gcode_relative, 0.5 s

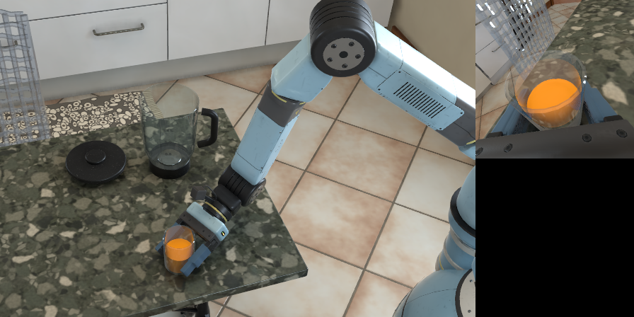R 291 702 773, -40 81 -42, 90 44 0, 70. Camera -641 964 1971, 68 -28 -68, -34 -94 6

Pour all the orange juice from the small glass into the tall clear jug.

G91 G1 X6.1 Y-1.7 Z42.8 A0.0 B0.1 C-2.0 S60.6
